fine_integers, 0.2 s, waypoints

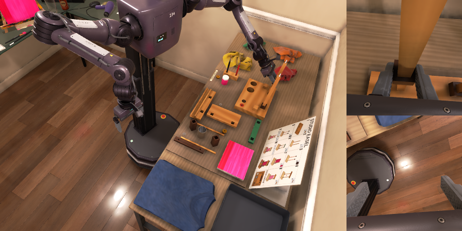R 322 -400 1148, 0 0 -100, 0 -100 0, 110. L 587 553 946, 71 18 -69, 25 -97 1, 31. Base. Camera 865 -723 2000, -41 45 -80, 71 70 3
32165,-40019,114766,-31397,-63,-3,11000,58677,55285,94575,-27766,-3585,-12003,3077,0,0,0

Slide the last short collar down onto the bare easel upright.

32153,-40026,114759,-31393,-63,6,11000,58584,55256,90010,-27739,-3595,-12013,0,-1,-1,0
